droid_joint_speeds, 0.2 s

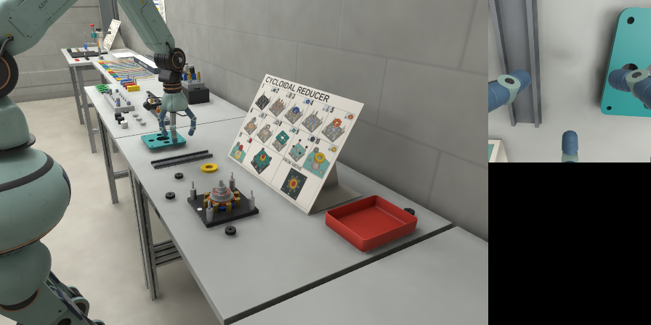R joints -8 43 101 -2 32 -39, 502 71 868, 0 -1 -100, 66 75 -1, 82, tips 0 -49 146, 43 25 146, -42 25 146. Torso joints 318. Base. Camera -131 -946 1305, 62 67 -42, 73 -68 0

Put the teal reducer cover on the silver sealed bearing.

[-0.42, 0.29, -0.52, -0.06, 0.23, 0.59, 0.42, 0.000, 0.000, 0.000, 0.000, 0.000, 0.000, 0.000, 0.000, 0.000, 0.000, 0.000, 0.000, 0.00]
